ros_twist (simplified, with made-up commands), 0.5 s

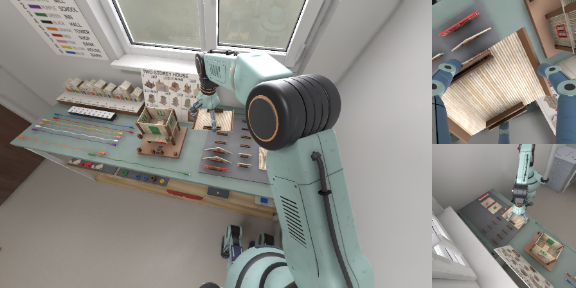R 501 359 975, 0 6 -100, 82 57 4, 131, tips 0 -78 147, 55 32 149, -68 39 147. Base. Camera 43 223 1478, 53 11 -84, 21 -98 0

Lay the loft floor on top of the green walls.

twist: {linear: {x: 0.000, y: 0.000, z: 0.000}, angular: {x: 0.00, y: 0.00, z: 0.00}}
gripper: {position: 0.116}
thumb: {thumb_x: 0.002, thumb_y: -0.001, thumb_z: -0.001}
index: {index_x: 0.000, index_y: 0.000, index_z: 0.000}
middle: {middle_x: -0.003, middle_y: -0.001, middle_z: -0.002}
cmd_vel: {linear: {x: -0.005, y: 0.087}, angular: {z: 0.000}}
